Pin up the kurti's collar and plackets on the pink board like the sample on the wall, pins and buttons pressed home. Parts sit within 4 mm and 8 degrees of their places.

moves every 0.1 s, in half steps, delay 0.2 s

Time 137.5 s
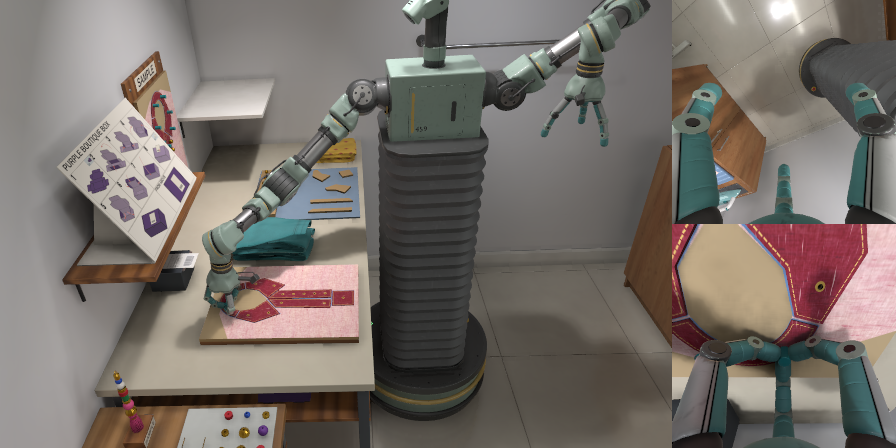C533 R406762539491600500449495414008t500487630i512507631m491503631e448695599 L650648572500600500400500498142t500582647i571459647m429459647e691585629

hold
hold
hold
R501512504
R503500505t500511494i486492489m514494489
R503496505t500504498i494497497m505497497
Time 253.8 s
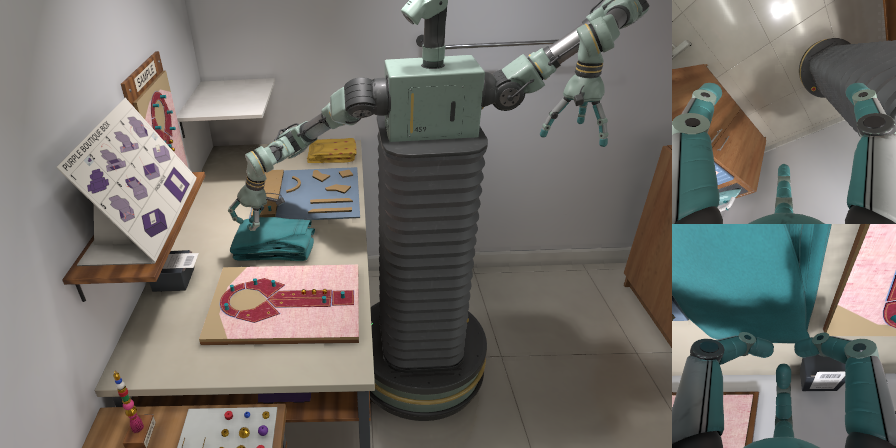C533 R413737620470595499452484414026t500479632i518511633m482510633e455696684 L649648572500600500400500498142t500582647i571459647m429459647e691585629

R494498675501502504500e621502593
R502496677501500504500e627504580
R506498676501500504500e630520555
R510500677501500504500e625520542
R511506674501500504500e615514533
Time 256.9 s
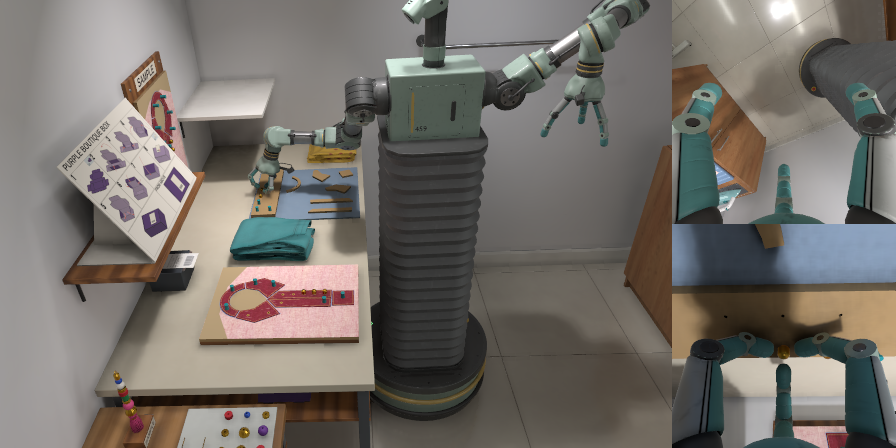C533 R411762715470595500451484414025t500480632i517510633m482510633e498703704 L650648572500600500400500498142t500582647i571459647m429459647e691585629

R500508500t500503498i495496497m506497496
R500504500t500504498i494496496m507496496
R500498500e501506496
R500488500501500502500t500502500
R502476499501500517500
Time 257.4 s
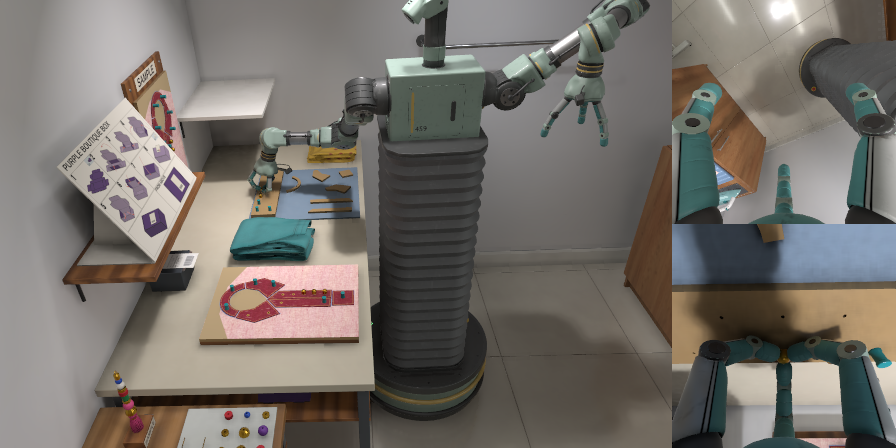C533 R411763715473596500451486414011t500486630i511507630m489507631e496702704 L650648572500600500400500498142t500582647i571459647m429459647e691585629

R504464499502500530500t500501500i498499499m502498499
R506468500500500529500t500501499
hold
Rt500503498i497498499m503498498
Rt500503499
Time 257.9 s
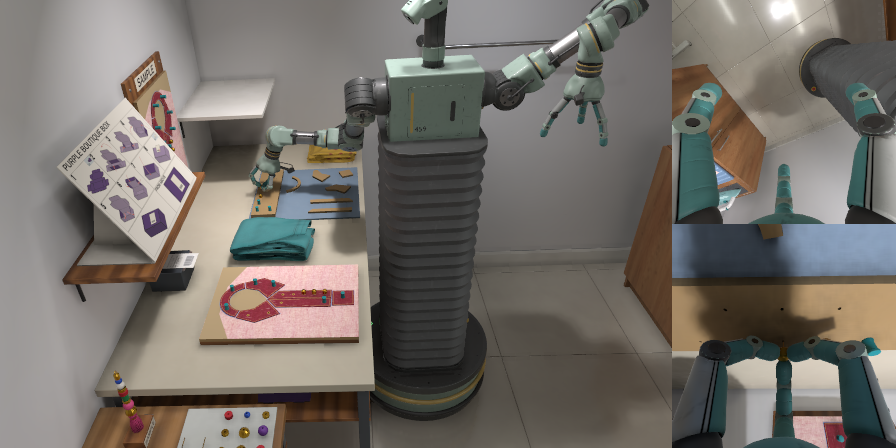C533 R411758715460592501453480414010t500486631i511506630m489506631e504705704 L650648572500600500400500498142t500582647i571459647m429459647e691585629

hold
hold
R500498500
R500494500
R501478496
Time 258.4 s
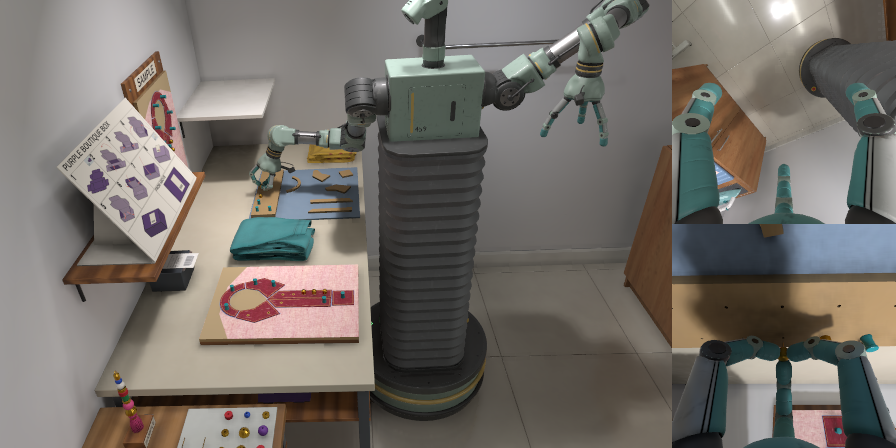C533 R411758715459591501453479414010t500486631i511506631m489506631e505705704 L649648572500600500400500498142t500582647i571459647m429459647e691585629

R499460487e502490509
R498442462e501488511
R496432434e495488509
R495428399499500498500e485488508
R495430372499500496500e472490504
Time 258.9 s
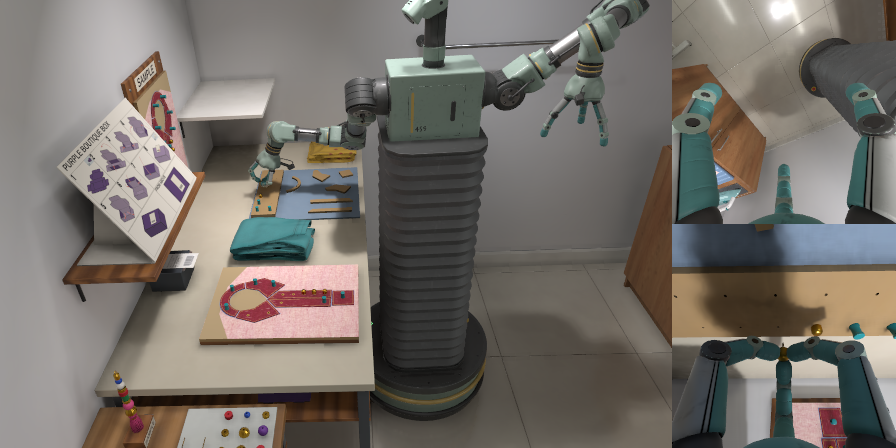C533 R411752712459591501453480414010t500486632i511506631m489506631e505704705 L650648572500600500400500498142t500582647i571459647m429459647e691585629

R494438353e456492500
R494448345499500496500t500504497m504498498e441496494
R494462338499500496500i496497498e430502484
R493474334500500494500i497497498e416506472
R494484332t500503498i498498499m503498499e407510461
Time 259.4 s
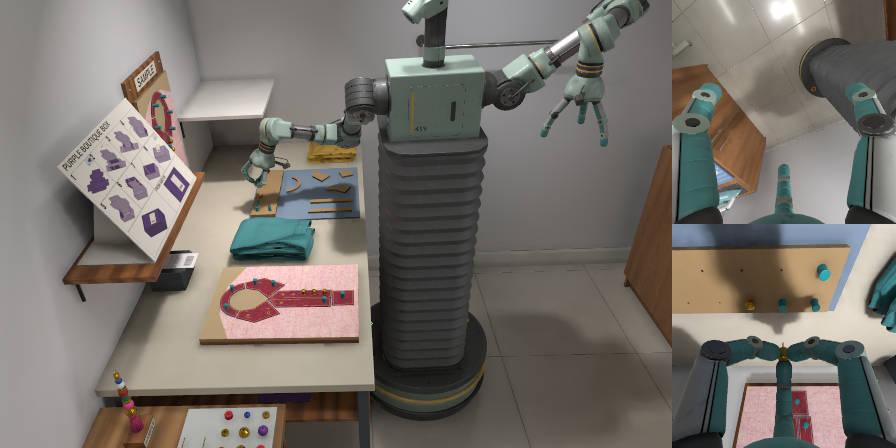C533 R410739682461592501453481414010t500486631i511506631m489506631e497702705 L650648572500600500400500498142t500582647i571459647m429459647e691585629

R494492332500500494500e400510451
R496496331e396512441
R496498331499500496500e391508430
R500496332499500496500i497498498e391506421
R506498333499500496500e392500413
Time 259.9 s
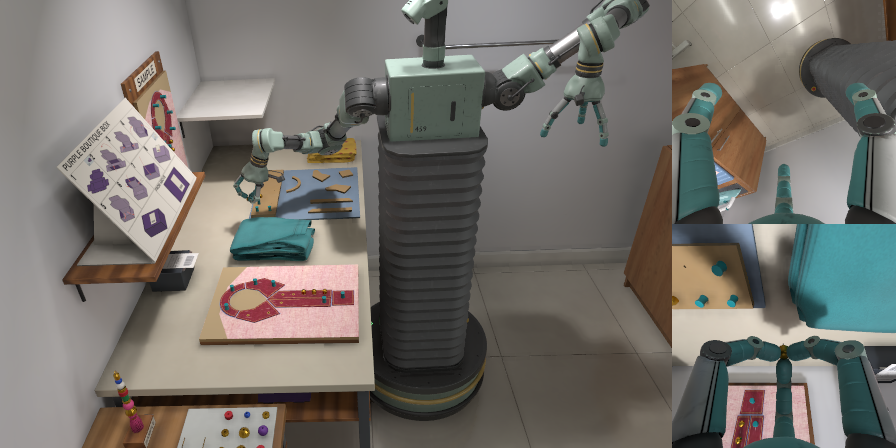C533 R409737649464593501452482414009t500487631i511506632m490506632e477704695 L649648572500600500400500498142t500582647i571459647m429459647e691585629

R518498335499500496500m503498498e395496408
R528498335499500496500e399490403
R541496339499500496500e402484399
R553496342499500496500e405478394
R566496348499500496500e411470390
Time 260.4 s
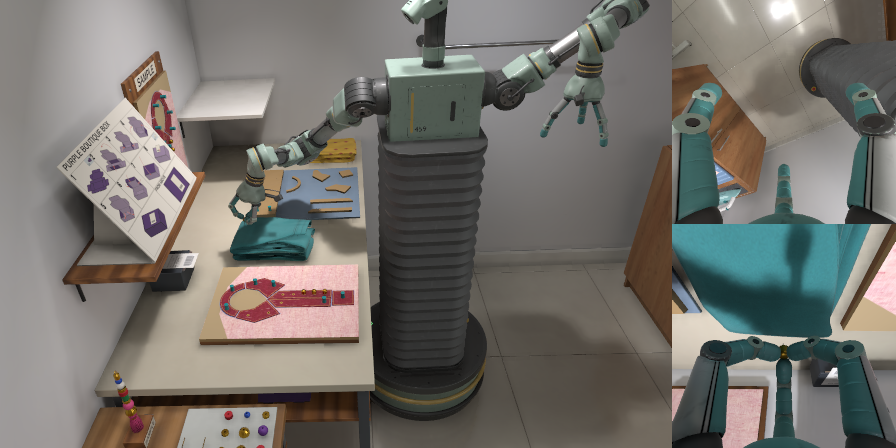C533 R413737615467594501452484414009t500487631i511506632m489506632e457703677 L649648572500600500400500498142t500582647i571459647m429459647e691585629

R577496353497500495500i496498497m503498497e417466383
R588498359498500493500t500503498i495497496m504498496e421454376
R597504363i494497496m505497496e423444368
R601514371500502494500e446460360
R602526375e480492357
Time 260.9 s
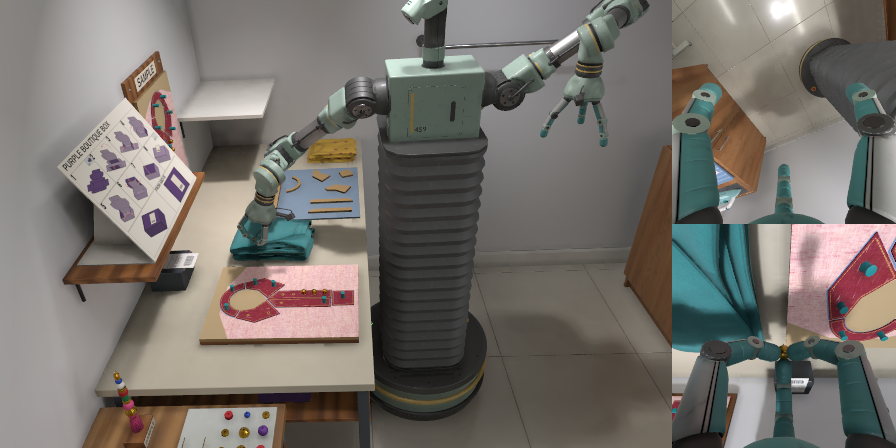C533 R428738585470595500452485414009t500487631i511506631m489506631e439696654 L649648572500600500400500498142t500582647i571459647m429459647e691585629

R598540380500502494500e518532362
R595550384e549560370
R586556395497498495500
R573558411497498495500
R553556438
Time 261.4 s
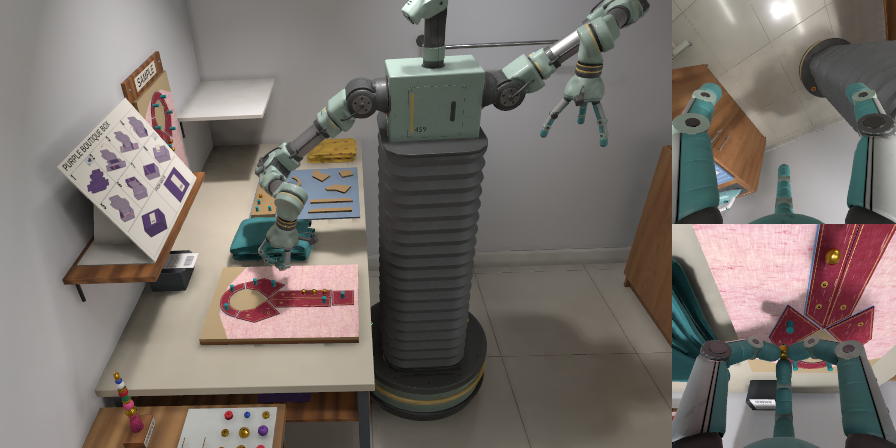C533 R446746562472596502450487414009t500487631i511506631m489506631e441700627 L649648572500600500400500498142t500582647i571459647m429459647e691585629

R534552462
R518540482
R508528494t500502499i496498497m503499498
R502516499
hold
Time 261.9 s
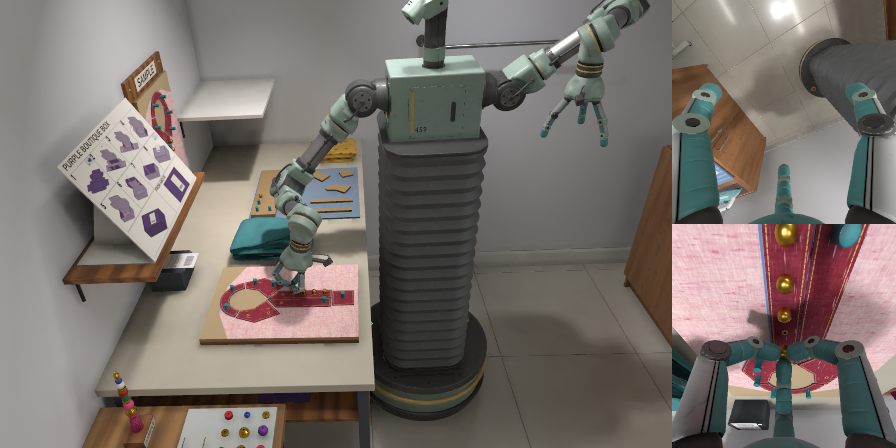C533 R453756553474597501451487414009t500487631i511506631m489506631e451708620 L649648572500600500400500498142t500582647i571459647m429459647e691585629

R499504502
hold
hold
hold
hold
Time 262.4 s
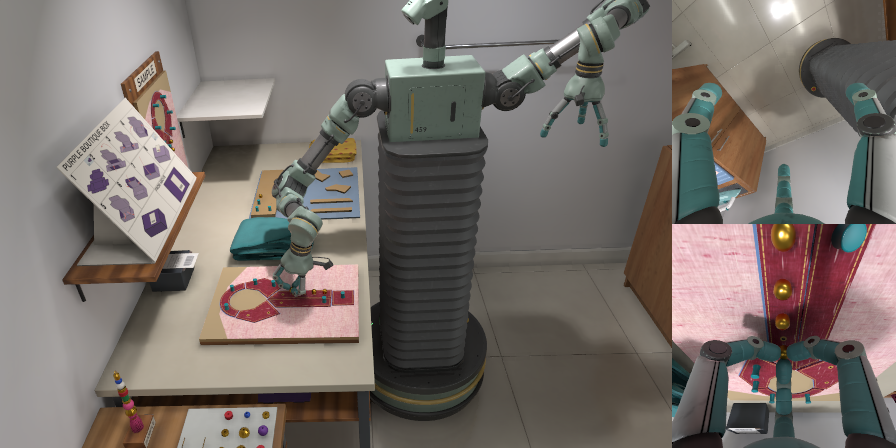C533 R453757553474597500451487414009t500487631i511506631m489506631e452709620 L649648572500600500400500498142t500582647i571459647m429459647e691585629

R501496502
R503496503503500497500
R506494502510500488500
R506494502510500486500e500494479
R504494501510500488500
R501498502
R499502504
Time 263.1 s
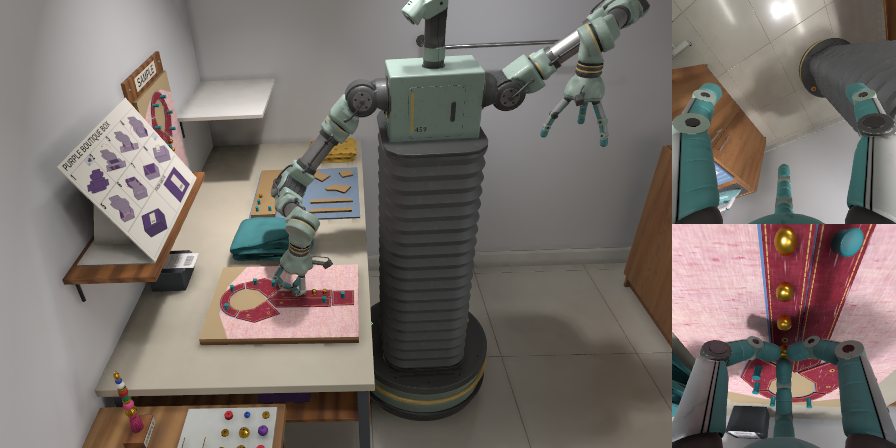C533 R454757553480598505450494414009t500487631i511506631m489506631e451708618 L649648572500600500400500498142t500582647i571459647m429459647e691585629

R499506504
R501508504
R501508502
Ri495498497m504499498
R499504502t500503498i495498496m504498498
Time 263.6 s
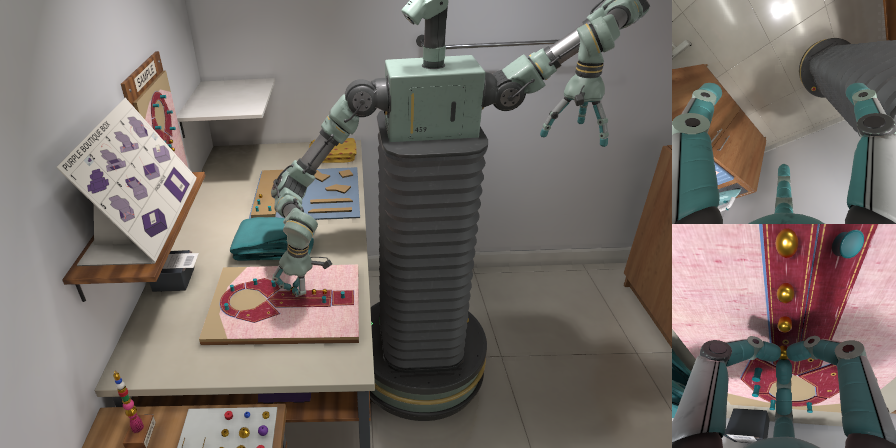C533 R454758553481598506450495414009t500487631i511506631m490507631e452709618 L650648572500600500400500498142t500582647i571459647m429459647e691585629

Rt500504498i494497496m505497498
hold
hold
R499496504
R499490504
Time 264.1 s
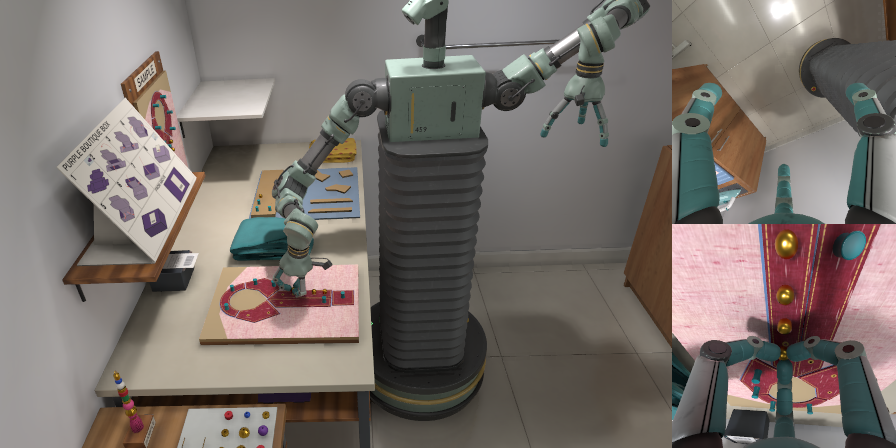C533 R455758553481598506450495414010t500487631i511506631m489507631e452709618 L650648572500600500400500498142t500582647i571459647m429459647e691585629

R499484502
R499482502t500503498i495498496m504497497
Rt500502498i496498497m502498498
hold
Ri497498498
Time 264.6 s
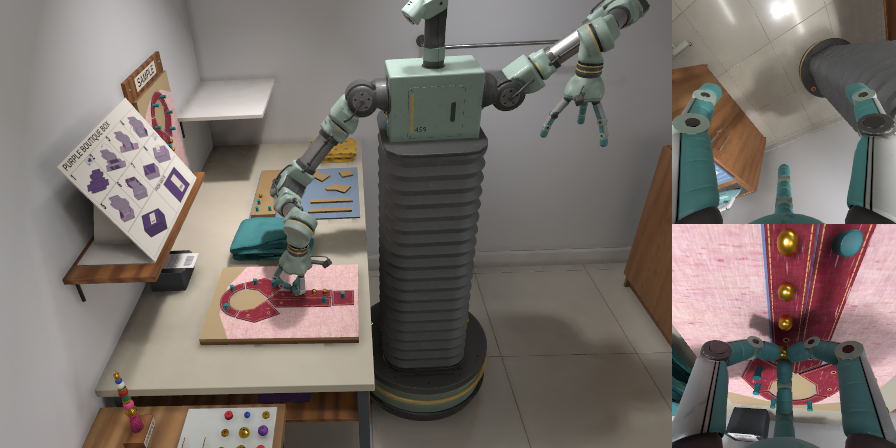C533 R454756553481598506450495413009t500487631i510506631m489507632e450707618 L649648572500600500400500498142t500582647i571459647m429459647e691585629

Rt500502499
hold
hold
hold
hold
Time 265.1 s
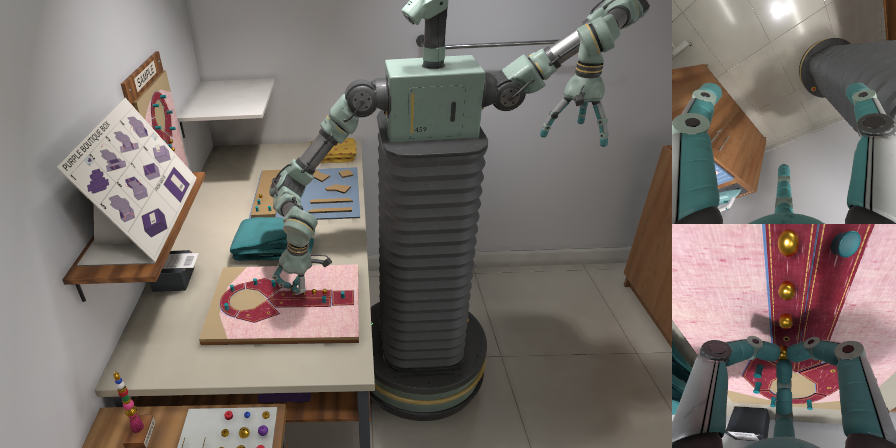C533 R454756553481598506450495413009t500487631i510506631m489507632e450707618 L649648572500600500400500498142t500582647i571459647m429459647e691585629

hold
R501496502
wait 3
R499502502
R500504500
R500506500
R502504501
R501504502
R499506502
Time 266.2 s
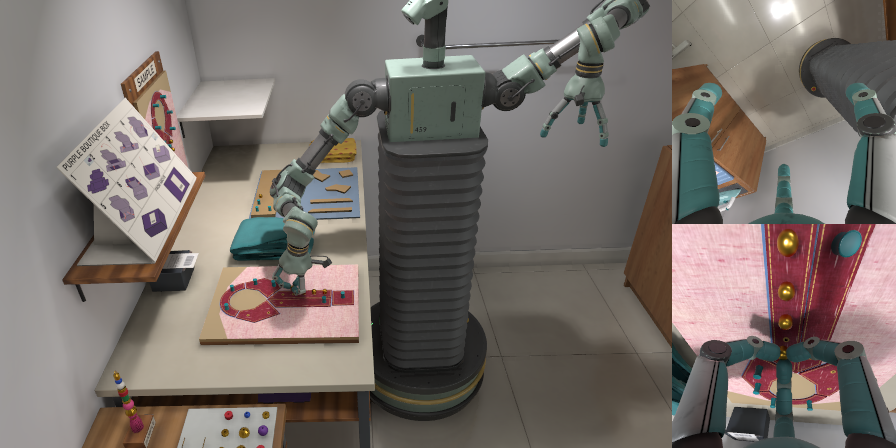C533 R454757553481598506450495414009t500487631i510506631m489507632e451708618 L649648572500600500400500498142t500582647i571459647m429459647e691585629

R499508504e514512502
R499508504e514512502
R499508504m503497498e512510501
Rt500503498m504497497
Rt500504498i496497498m505497497
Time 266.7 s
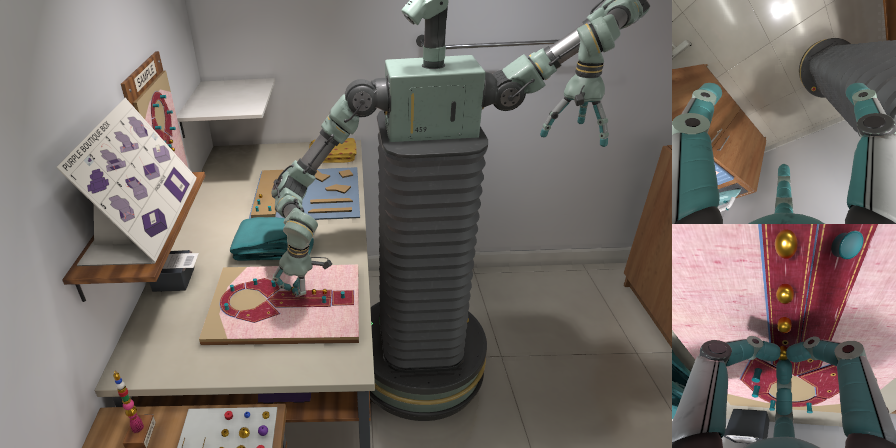C533 R455758553481598506450495414009t500487631i510506631m489507631e452709618 L650648572500600500400500498142t500582647i571459647m429459647e691585629

hold
hold
R499496504
R499490504
R499486504
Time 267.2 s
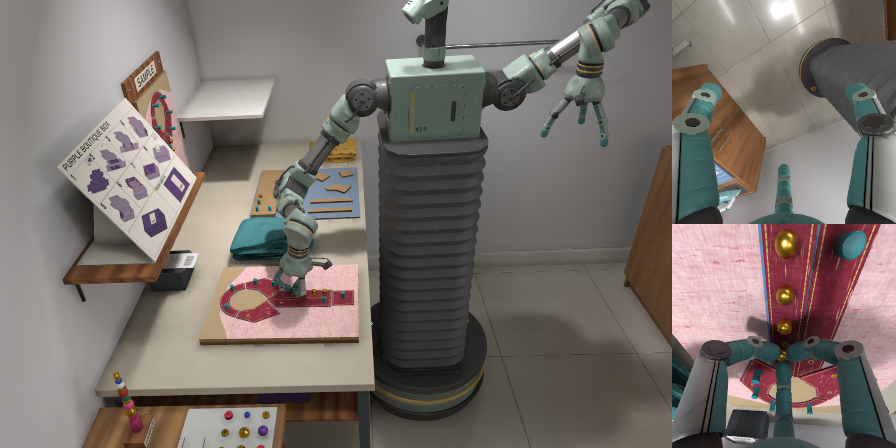C533 R454758553481598506450495414010t500487631i511506631m489506631e452709618 L650648572500600500400500498142t500582647i571459647m429459647e691585629

R499482502i496498498
Rt500502498i497499498m503498498
hold
R501496502
Rt500502499
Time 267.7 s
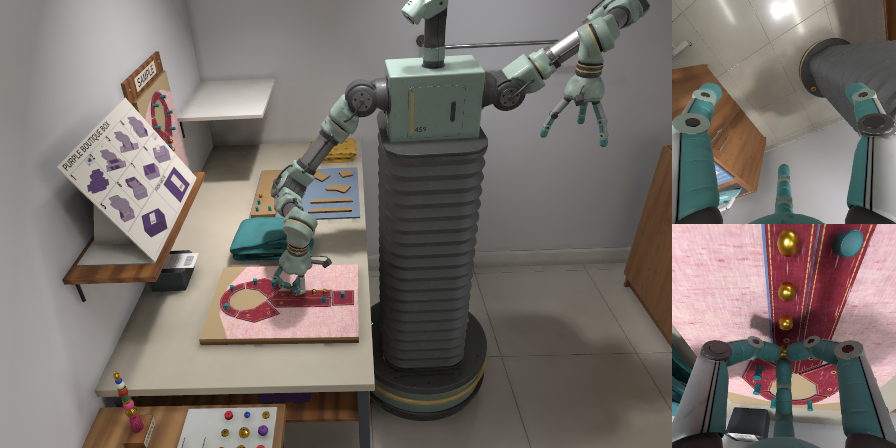C533 R454756553481598506450495414009t500487631i511506632m489506631e451708618 L649648572500600500400500498142t500582647i571459647m429459647e691585629

hold
hold
R498498501488500482500
R496498499478500469500i497498497
R496496499478500469500
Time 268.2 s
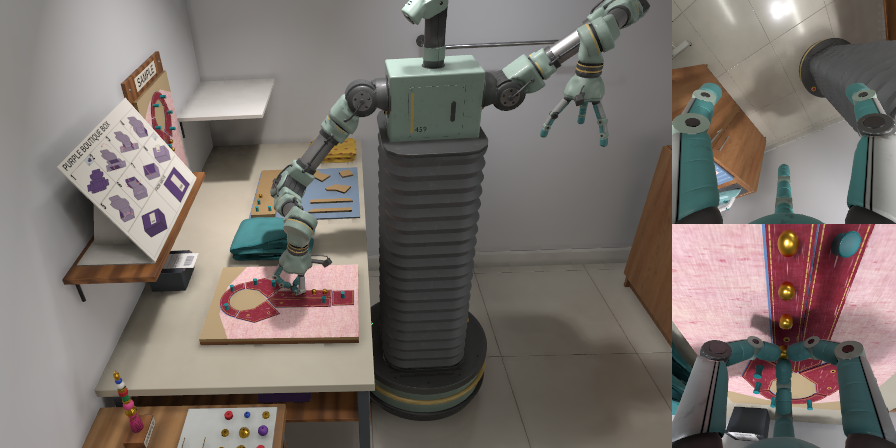C533 R454756553481598506450495413009t500487631i511506632m489506631e451708618 L649648572500600500400500498142t500582647i571459647m429459647e691585629

R496498501
hold
R499500502
R500500500
hold
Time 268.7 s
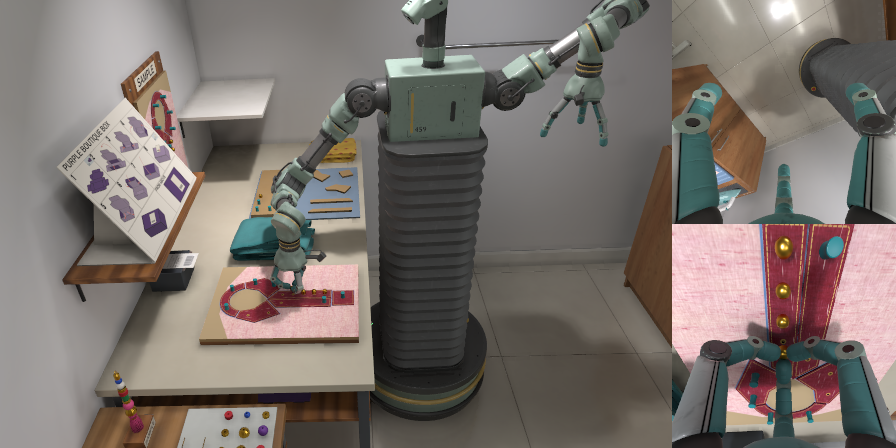C533 R454756553495600496449494414009t500487631i511506631m489506631e451709624 L649648572500600500400500498142t500582647i571459647m429459647e691585629

hold
hold
R501500504
R501500504501500498500
R501502504
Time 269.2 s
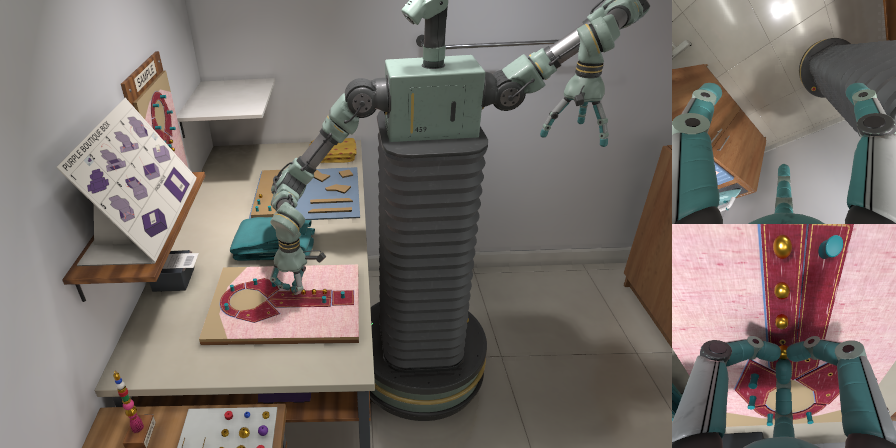C533 R454757553496600496449494414009t500487631i511506631m489506631e451709624 L649648572500600500400500498142t500582647i571459647m429459647e691585629

R499502504
R499504504
R499506504
R499506504
R499508502
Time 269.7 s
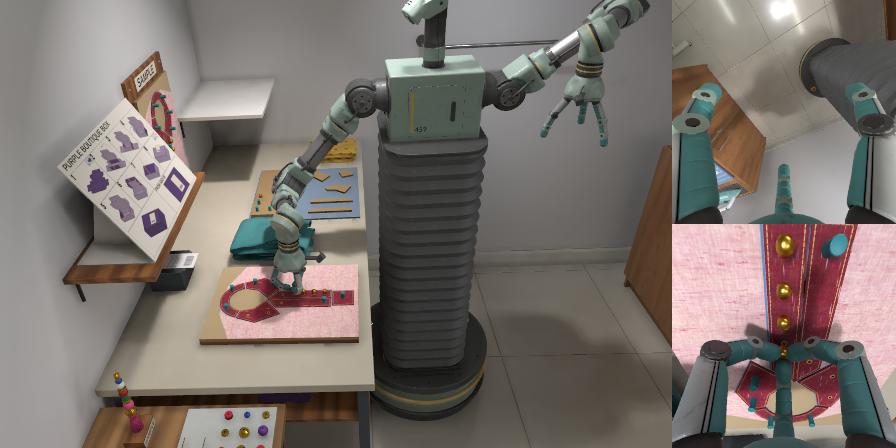C533 R454758553496600496449495414009t500487631i511506631m489506631e451709625 L649648572500600500400500498142t500582647i571459647m429459647e691585629

hold
hold
hold
hold
R501502502m503499499e509508496
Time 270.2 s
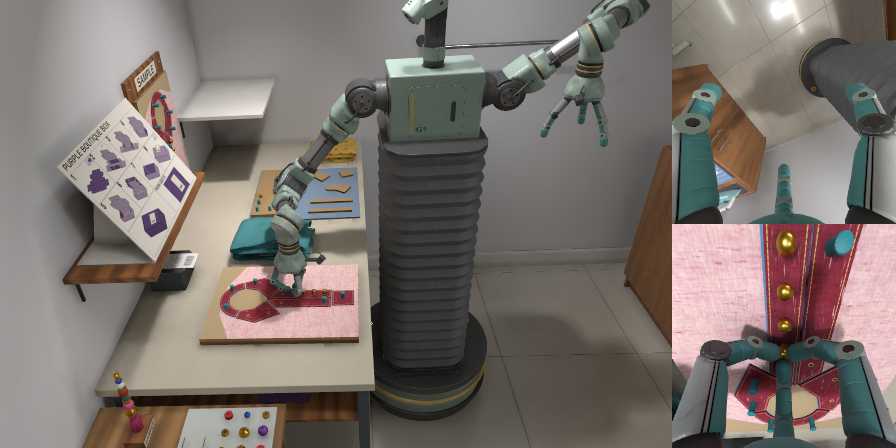C533 R454759553496600496449495414009t500487631i511506631m489506631e452710625 L649648572500600500400500498142t500582647i571459647m429459647e691585629

R501508502i497499498m502500499
Rt500501500i499499500m501500500
R499504502t500499500i501500500m499500500
Rt500497500i502501500m498501500
Rt500496500i503502500m496502500
Rt500495500i504503500m495502500
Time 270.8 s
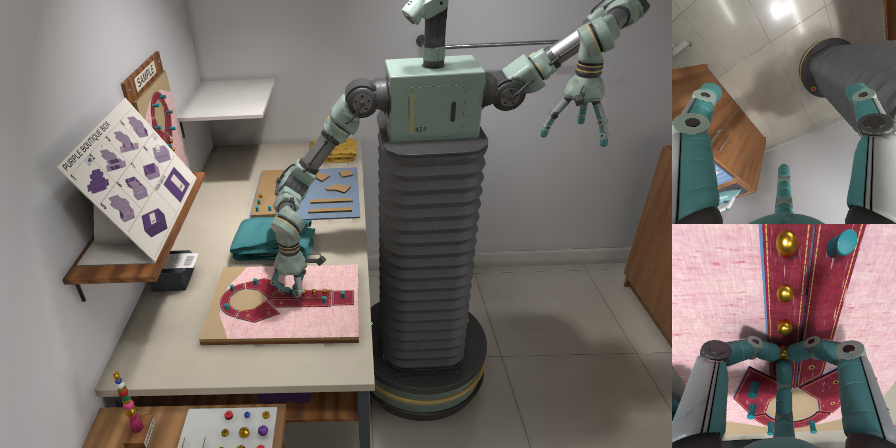C533 R454760553496600496449495414011t500486631i511506631m489507631e453711625 L650648572500600500400500498142t500582647i571459647m429459647e691585629

Rt500495501i506503501m495503501
Rt500496501m496502501
Ri503502501m497502501
Rt500499501
R499494502
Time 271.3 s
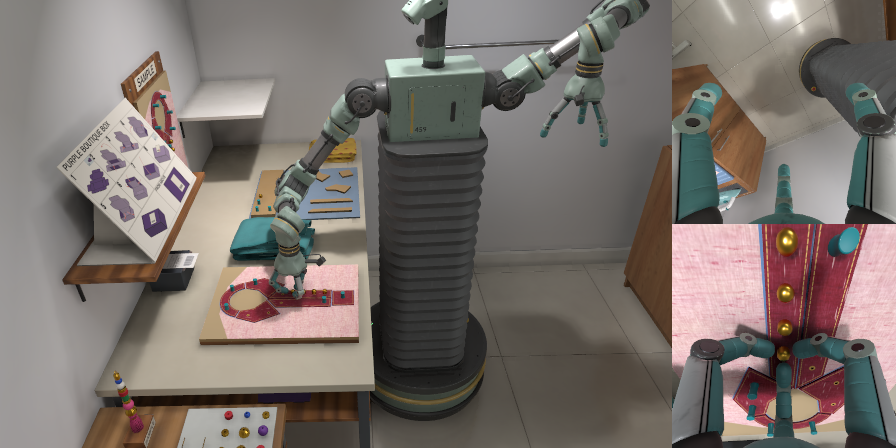C533 R454761553496600496449495414025t500479632i518510632m482510632e453711625 L649648572500600500400500498142t500582647i571459647m429459647e691585629

R499480502
R499462504
R493446510499500502500
R485436525501500502500e457460511
R469432550501500504500e447450535
R454430574500500506500e439442560
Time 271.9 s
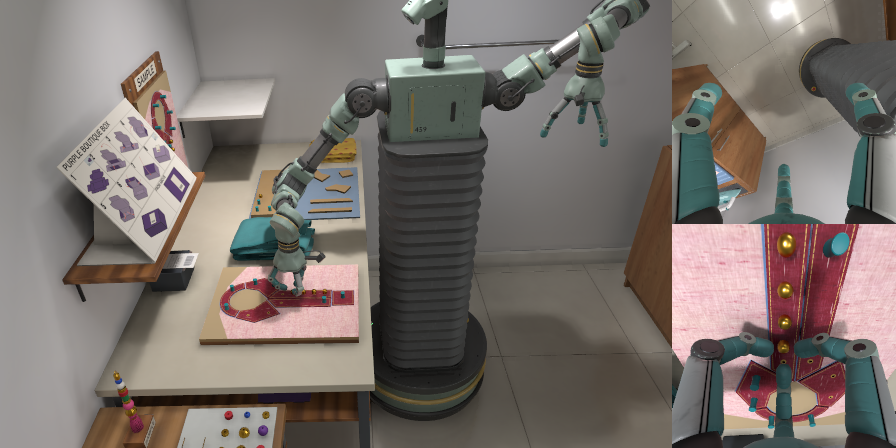C533 R454756553496600496449494414026t500479633i518511632m482510633e450709625 L649648572500600500400500498142t500582647i571459647m429459647e691585629

R437430599502500507500e436432588
R426432614502500509500e443432605
R417440626502500509500e462442618
R415452632501500511500e489462628
R413468638501500511500e515486631
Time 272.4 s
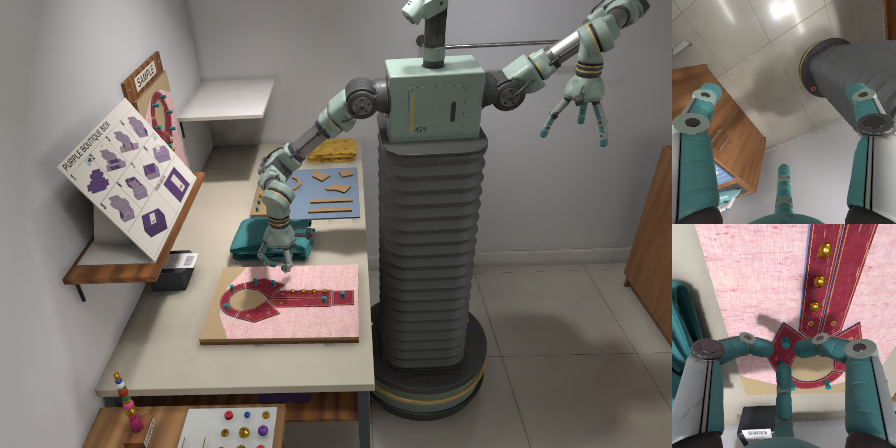C533 R443742570492600496449492414026t500479633i518511632m482510633e438696643 L649648572500600500400500498142t500582647i571459647m429459647e691585629

R414480642503500511500e539504627
R416490649503502511500e558518625
R423494653503502511500e573526618
R434498660503502511500e584528613
R445498663503500511500e594530608
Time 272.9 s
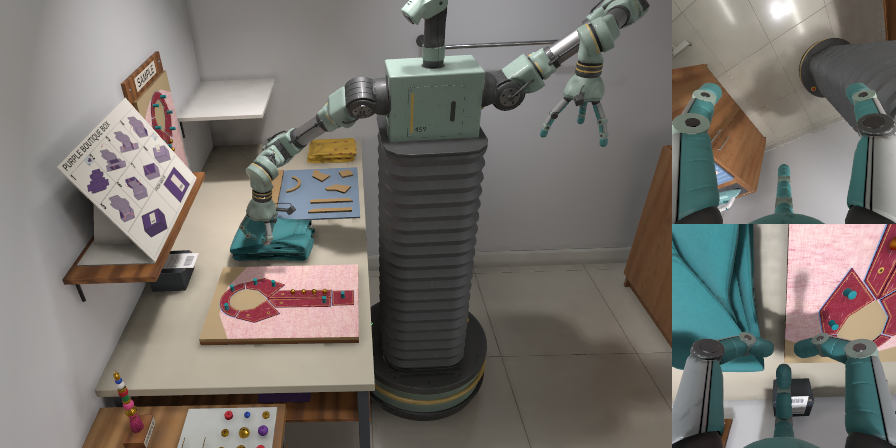C533 R426737597485599497450490414026t500479633i518511632m482510633e445696669 L649648572500600500400500498142t500582647i571459647m429459647e691585629

R459498667503500511500e603528600
R469498668503500513500e611528592
R481498669503502511500e618526583
R489498670503502511500e621524572
R495498671503500511500e622522561
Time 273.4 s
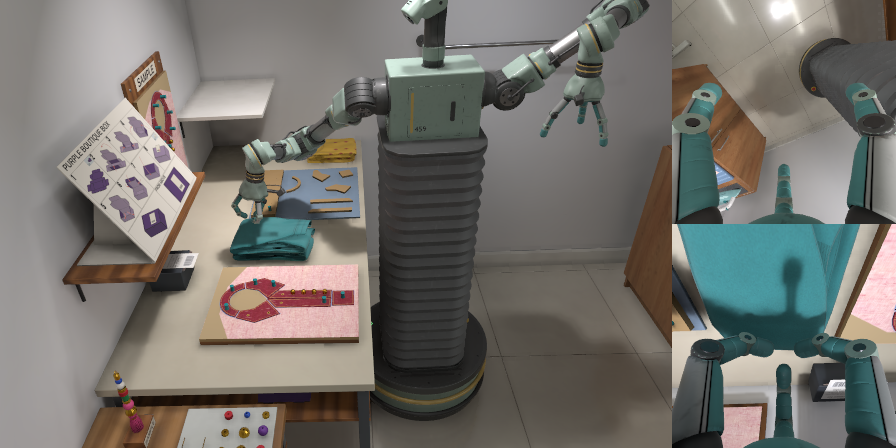C533 R416737629478598498451487414026t500479633i518511632m482510633e466702688 L649648572500600500400500498142t500582647i571459647m429459647e691585629

R499500672501500511500e619520550
R499502672501500511500e613516540
R499504672503500511500e603512531
R500516668503500511500e595516517
R499532664503500511500e586520506
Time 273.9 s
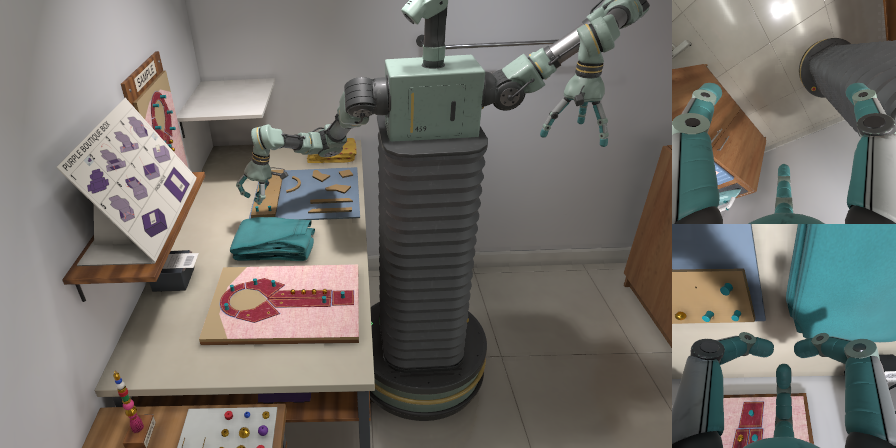C533 R414737662472596498451484414026t500479633i518511632m482510633e488706699 L649648572500600500400500498142t500582647i571459647m429459647e691585629

R500552654501500511500e573526492
R500568639503500511500e561526484
R501576615e544528477
R501580585502500507500
R500572552
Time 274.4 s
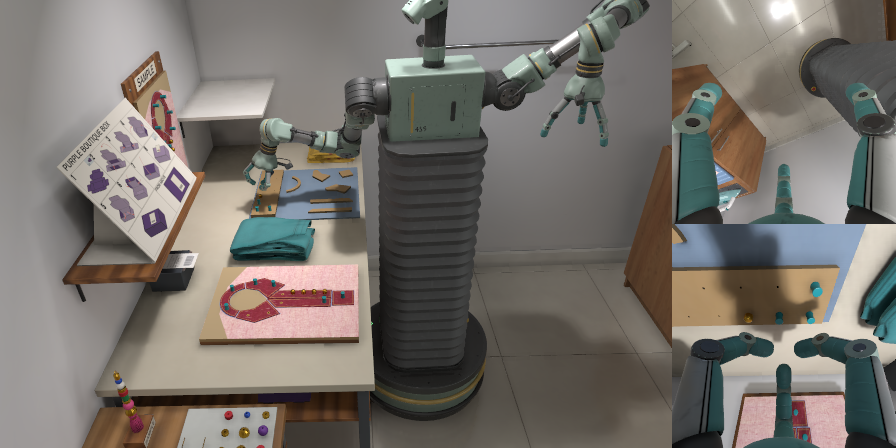C533 R414744690465594499452481414026t500479633i518511632m482510633e501709699 L650648572500600500400500498142t500582647i571459647m429459647e691585629

R501562527
R499538512
R499520504
hold
hold
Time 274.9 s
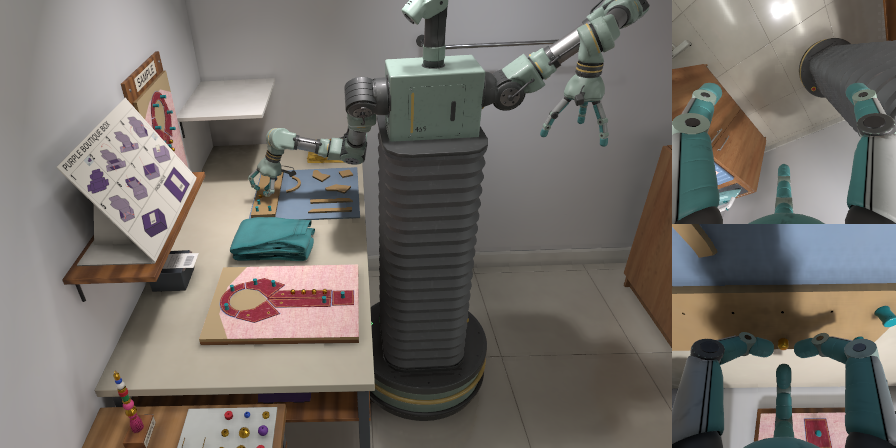C533 R414758702463593500453481414026t500479633i518511632m482510633e505713695 L650648572500600500400500498142t500582647i571459647m429459647e691585629

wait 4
R498500499
hold
hold
R488510499502500494500
R479520500501500488500
R477528500501500484500
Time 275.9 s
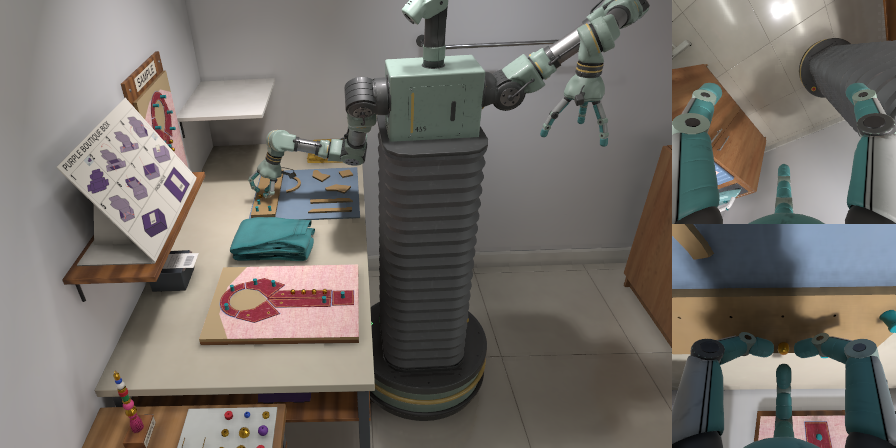C533 R414759702463593500453481414026t500479633i518511632m482510633e504713694 L650648572500600500400500498142t500582647i571459647m429459647e691585629

R483528501501500484500t500505500i497498501m504498500
R491520502499500487500t500506500i492495501m509495500
Ri496497500m504498500
Rt500503501i496497501m505497500
Rt500503501i498498501m503498500
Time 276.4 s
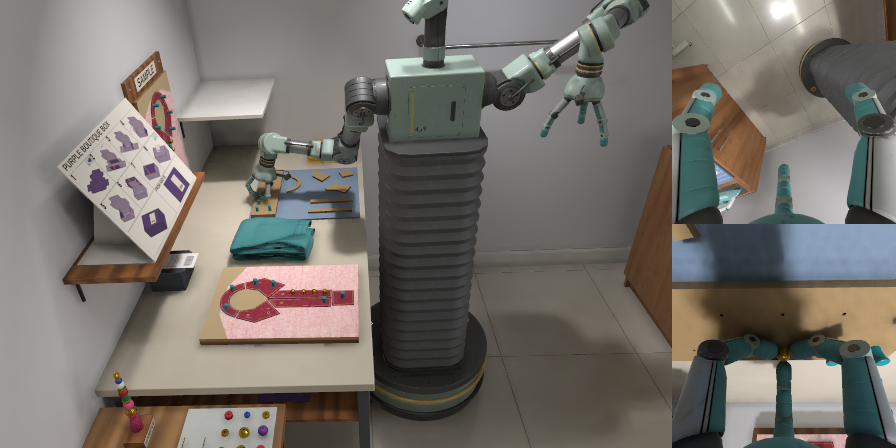C533 R411763702472596500451486414013t500485632i512508632m487507633e497712695 L650648572500600500400500498142t500582647i571459647m429459647e691585629

Rt500498501i500499501m501499500
Rt500499499i498498498m503498497
Rt500502498i496497496m506497495
R500504500t500504498i494497496m507496495
R500498500i495497497e502504494
R500490500499500502500t500503499m506497496
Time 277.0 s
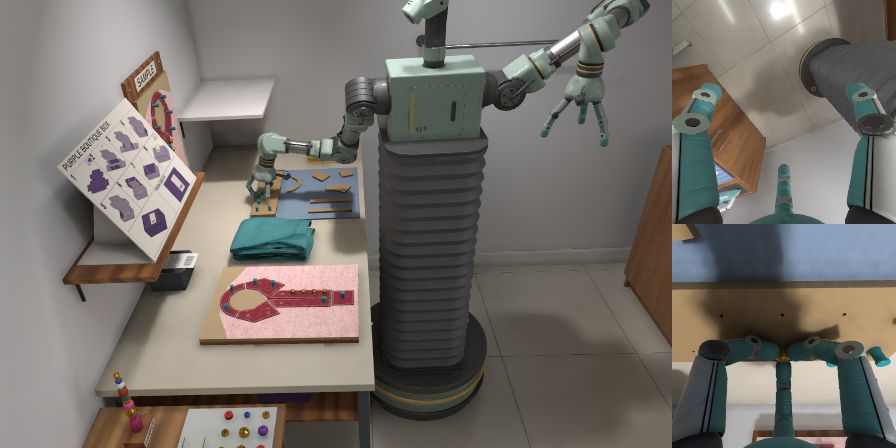C533 R411763702472596500451486414011t500486631i511507631m489506632e496712695 L650648572500600500400500498142t500582647i571459647m429459647e691585629

R502476499499500516500
R506466500500500529500i496497497m505498497
R508468500500500529500t500502499i497498498m503498498
hold
hold
